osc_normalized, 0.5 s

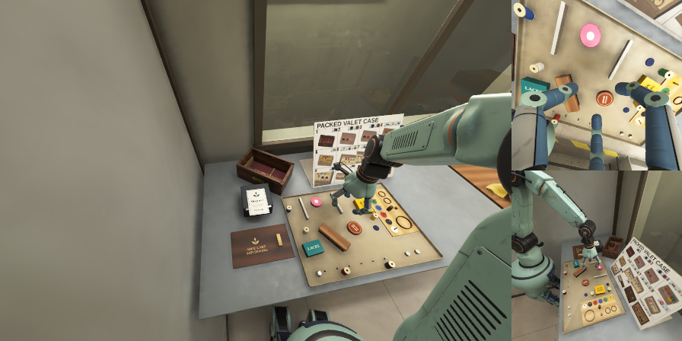R 401 -82 125, 0 0 -100, 16 -99 0, 63, tips 0 -40 147, 34 20 147, -34 19 147. Base. Camera 51 217 665, 66 6 -75, 9 -100 0

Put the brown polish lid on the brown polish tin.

[-0.227, -0.373, -0.356, 0.010, 0.006, -0.013, 0.11, 0.000, 0.000, 0.000, 0.000, 0.000, 0.000, 0.000, 0.000, 0.000, 0.000, 0.000, 0.000]
